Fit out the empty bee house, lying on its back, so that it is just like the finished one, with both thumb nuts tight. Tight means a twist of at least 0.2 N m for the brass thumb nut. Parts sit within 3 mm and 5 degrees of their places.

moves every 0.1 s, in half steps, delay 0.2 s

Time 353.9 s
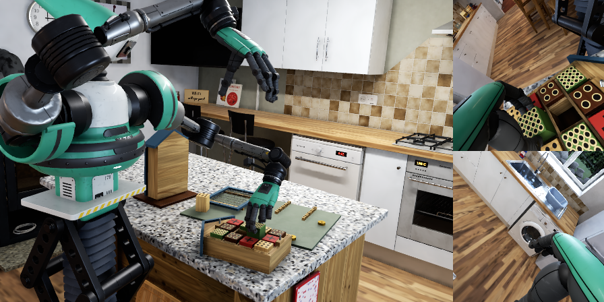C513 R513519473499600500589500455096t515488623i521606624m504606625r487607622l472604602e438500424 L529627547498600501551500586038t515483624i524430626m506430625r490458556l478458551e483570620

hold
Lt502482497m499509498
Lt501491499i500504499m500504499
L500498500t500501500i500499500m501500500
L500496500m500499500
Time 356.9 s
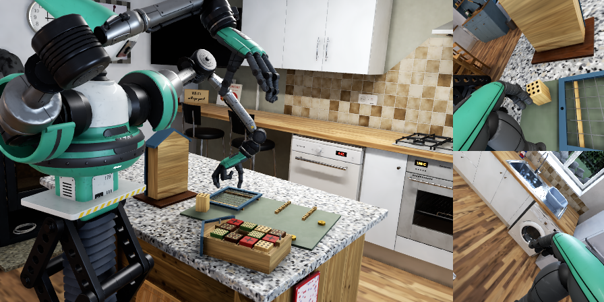C513 R513519473499600500589500455096t515488623i521606624m504606625r487607622l472604602e438500424 L502618630500600501600500495064t515493625i524414626m507414625r490460566l478461559e475507627

L419510507499522502500
L443522503500518500500
L469522500500510500500
L489512499499504502500
hold
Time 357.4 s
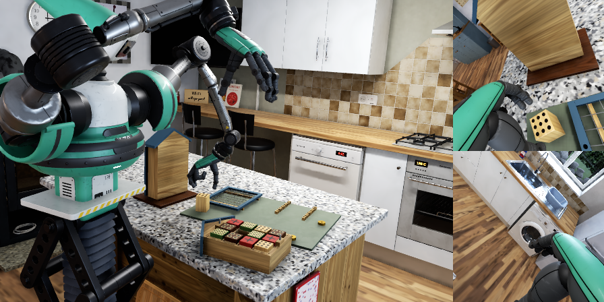C513 R513519473499600500589500455096t515488623i521606624m504606625r487607622l472604602e438500424 L483622631500600500597500476064t515493625i524414626m507414625r490460566l478461559e472499625

hold
L500500500i500499500m500501500
L499510502503500499500t500496500i500504500m500505500
L499522502i500504500
L502530501t500496500m500505500
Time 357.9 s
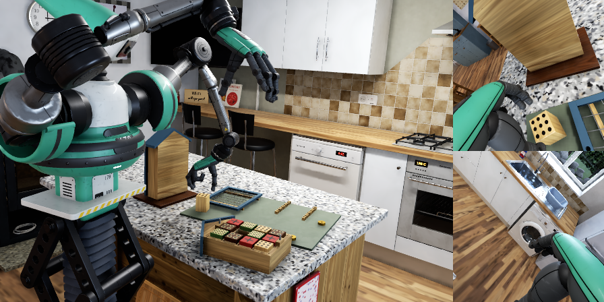C513 R513519473499600500589500455096t515488623i521606624m504606625r487607622l472604602e438500424 L483623632499600501597501476062t515492625i524414626m507415625r490460566l478461559e473501625

L502530501t500496500i500504500m500505500
L500524500t500496500i500504500m500505500
L498518499t500496500i500505500m500505500
L500510500t500496500i500506500m500505500
L500506500t500496500i500506500m500505500
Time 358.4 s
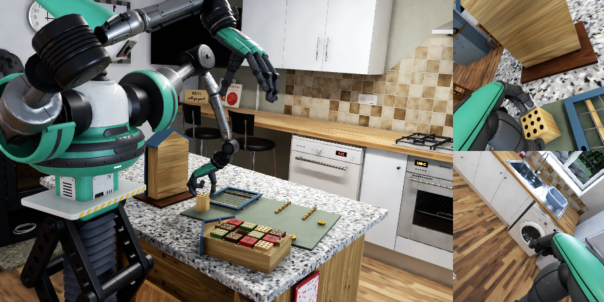C513 R513519473499600500589500455096t515488623i521606624m504606625r487607622l472604602e438500424 L483630632499600501597501476048t515486625i524421626m507424625r490460566l478461559e476506627

Lt500496500i500506500m500505500
L500502500t500495500i500507500m500505500
L500500500t499500500i500507500m499500500
L500498500t500493499i499503499m500503499
L500496500t501486497i499505498m500506498r500500497l501500498
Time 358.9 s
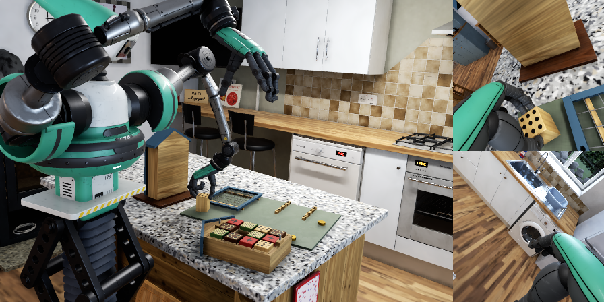C513 R513519473499600500589500455096t515488623i521606624m504606625r487607622l472604602e438500424 L483631632499600501597501476040t515484625i524429626m506429626r490460566l478461559e476507627

L500490500500498500500t502480496i499507498m500508498
L502466496500492500500i499509498m499508497r500500497l501500497
L504442491501484498500i499510498m499510497r500500497
L511428472501474498500l501500498
L519426452500466500500t501482496r500500497l500500498e467462490
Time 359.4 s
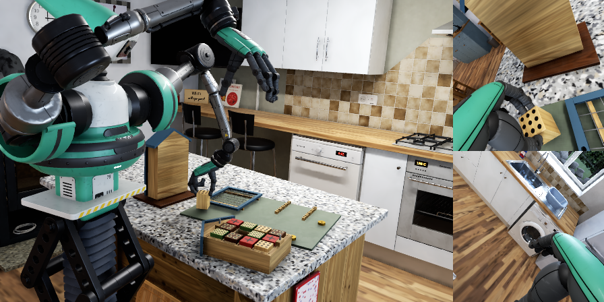C513 R513519473499600500589500455096t515488623i521606624m504606625r487607622l472604602e438500424 L484624631500600502598500482038t515481624i524429626m506429625r490460562l479461556e474502625

L529438432499462502500
L537454420497460501500r500499497l500500498
L541468411498460499500
L543478407500460500500r500499498l500499498
L541486407500460500500
